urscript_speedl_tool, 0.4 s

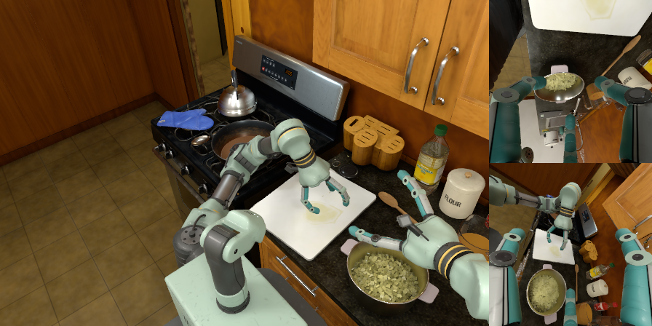R 236 596 505, -30 30 90, 93 -13 35, 142, tips 0 -82 147, 71 41 147, -71 41 147. L 170 811 756, 44 88 -14, 21 5 98, 84, tips 0 50 147, 43 -25 147, -43 -25 147. Camera 1061, -6 65 76, 100 9 0

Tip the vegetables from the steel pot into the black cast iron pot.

speedl(in_tool([0.000, 0.001, -0.001, 0.00, 0.00, 0.00]), a=5) # right
rq_move(0) # right
set_thumb([0.000, 0.000, 0.000]) # right
set_index([0.000, 0.000, 0.000]) # right
set_middle([0.000, 0.000, 0.000]) # right
speedl(in_tool([-0.025, -0.050, 0.136, -0.08, 0.36, -1.28]), a=5) # left
rq_move(104) # left
set_thumb([0.000, 0.000, 0.000]) # left
set_index([0.000, 0.000, 0.000]) # left
set_middle([0.000, 0.000, 0.000]) # left
